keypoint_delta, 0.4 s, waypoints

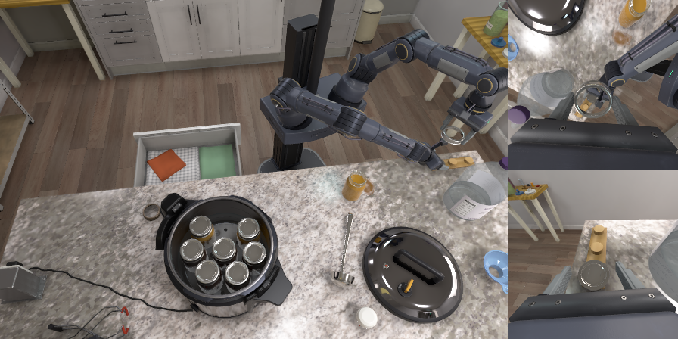R 789 1115 815, 78 59 23, 29 0 -96, 83. L 681 837 721, 0 100 0, -59 0 81, 70. Base. Camera 1168, 0 82 57, 100 1 0

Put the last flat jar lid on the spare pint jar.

R504520502501500496499500504 L500499501503501496498501503 B500500500
